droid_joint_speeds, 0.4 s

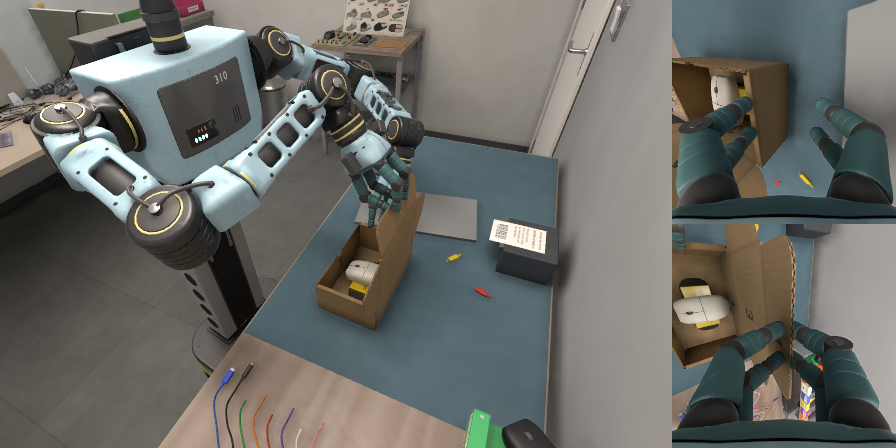R joints 78 12 -72 101 45 -99 72, 519 35 1063, 59 5 -80, 80 8 60, 0, tips 19 -6 130, 19 8 131, -19 8 131, -19 -6 130. L joints 35 59 -51 109 85 -66 -49, 433 168 868, 5 -51 -86, -8 85 -51, 61, tips 19 38 131, 19 -39 131, -19 -39 131, -19 38 131. Torso joints 712. Base. Camera 727 -430 1467, -44 60 -67, 83 55 -6

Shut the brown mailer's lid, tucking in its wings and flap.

[-0.08, 0.17, -0.51, 0.58, -0.89, 0.03, 0.53, 1.00, 0.000, 0.000, 0.000, 0.000, 0.000, 0.000, 0.000, 0.000, 0.000, 0.000, 0.000, 0.000, 0.00, -0.01, 0.00, -0.01, 0.00, 0.00, -0.01, 0.59, 0.000, 0.000, 0.000, 0.000, 0.002, 0.002, 0.000, 0.002, 0.002, 0.000, 0.000, 0.000, 0.001, 0.000, 0.000, 0.000]
